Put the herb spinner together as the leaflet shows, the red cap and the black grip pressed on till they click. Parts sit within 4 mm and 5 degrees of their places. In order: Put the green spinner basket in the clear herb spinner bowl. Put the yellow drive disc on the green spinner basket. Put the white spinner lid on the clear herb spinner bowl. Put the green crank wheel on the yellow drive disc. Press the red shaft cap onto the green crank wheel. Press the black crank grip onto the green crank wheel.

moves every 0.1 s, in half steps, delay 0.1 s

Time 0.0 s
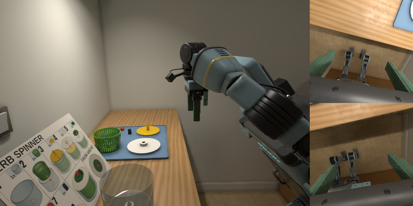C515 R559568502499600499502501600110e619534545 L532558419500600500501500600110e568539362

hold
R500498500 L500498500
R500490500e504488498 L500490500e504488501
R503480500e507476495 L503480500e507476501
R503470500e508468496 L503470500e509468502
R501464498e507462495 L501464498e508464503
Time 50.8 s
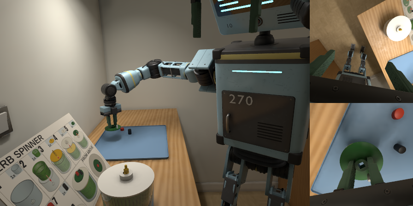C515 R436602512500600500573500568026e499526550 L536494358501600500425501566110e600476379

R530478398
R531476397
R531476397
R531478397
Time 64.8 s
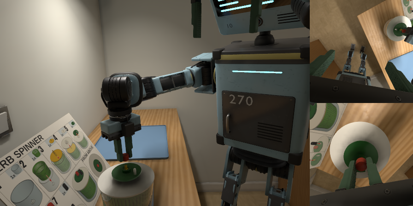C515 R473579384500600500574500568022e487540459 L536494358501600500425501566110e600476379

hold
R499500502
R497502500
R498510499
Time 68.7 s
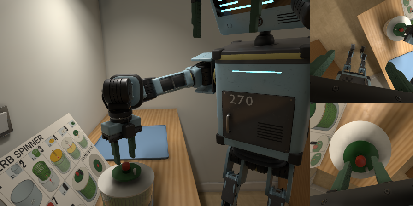C515 R472579389500600499574501568043e484541467 L536494358501600500425500566110e600476379

R486504604
R488518605
R488522605
R488526605
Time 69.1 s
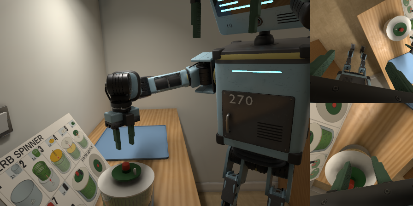C515 R470580411500600499574501568043e479543490 L536494358501600500425501566110e600476379

R489526604
R487526602
R487524602
R487526602
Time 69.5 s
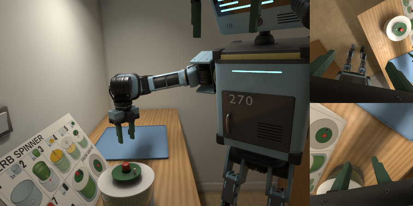C515 R467586434500600499574501568043e481543513 L536494358501600500425501566110e600476379

R487526602502500501500
R487524602
R487524602
R487524602
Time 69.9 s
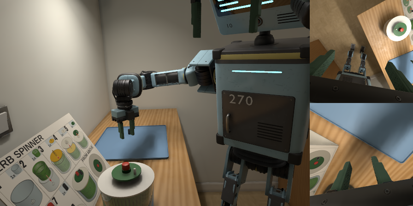C515 R464592460499600499574501568043e488537534 L536494358501600500425501566110e600476379

R487524602
R487524602
R487524602
R487524602e547458553
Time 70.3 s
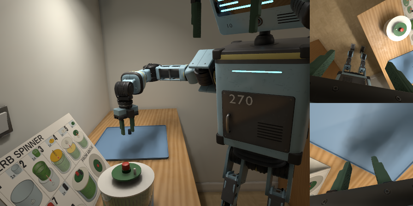C515 R462597479500600499574501568043e498526549 L536494358501600500425501566110e600476379

R487526602
R486524601
R487524602
R487524602
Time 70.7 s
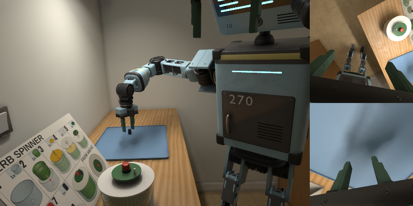C515 R459602502500600499574501568043e508518557 L536494358501600500425501566110e600476379

R487526602
R487524600
R487522594
R490518574
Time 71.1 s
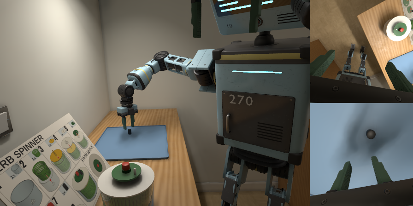C515 R456608527500600499574501568043e513514561 L536494358501600500425501566110e600476379

R494512549
R497506526
hold
hold
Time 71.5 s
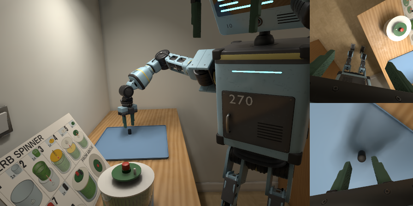C515 R455610534500600499574500568043e515513562 L536494358501600500425501566110e600476379

hold
hold
R500518500
R498536499501502498500
R498542499
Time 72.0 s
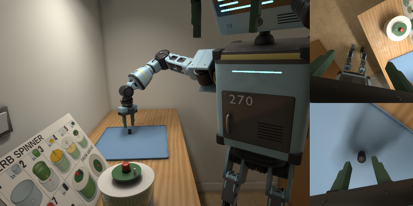C515 R455613533500600500574500567043e513515561 L536494358501600500425501566110e600476379

R500538500
R500528500
R501518498
hold
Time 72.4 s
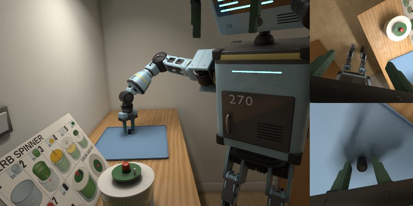C515 R455620533501600500574499567043e510517559 L536494358501600500425501566110e600476379

R500502500
R500500500500500500460
R500500500500500500460
R500500500500500500460
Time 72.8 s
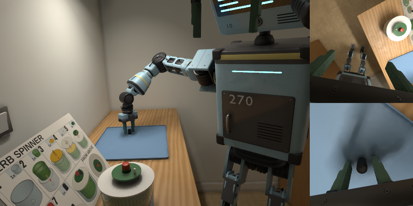C515 R455621533501600500574499567034e510517559 L536494358501600500425501566110e600476379

hold
hold
hold
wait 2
R500484500e511498509
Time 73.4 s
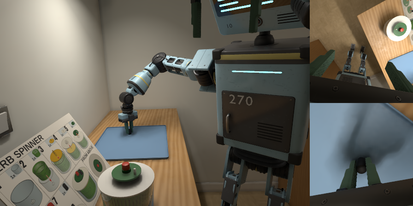C515 R455620533501600500574499567019e510517559 L536494358501600500425501566110e600476379

R500466500
R502448501
R502440501
R500448500
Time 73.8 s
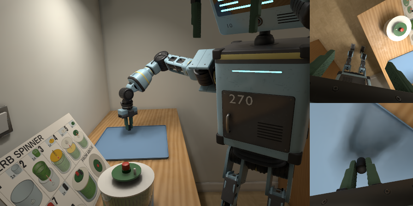C515 R455610533500600500574500567019e514514562 L536494358501600500425501566110e600476379

R498464499
R498482499
hold
R500500500
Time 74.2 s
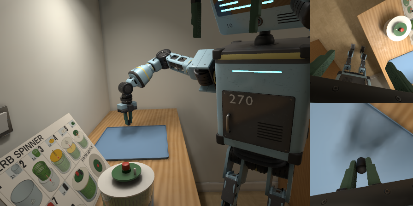C515 R455605533501600500574499567019e516512562 L536494358501600500425501566110e600476379

hold
R502500497
R503496480
R505490458
R511484432
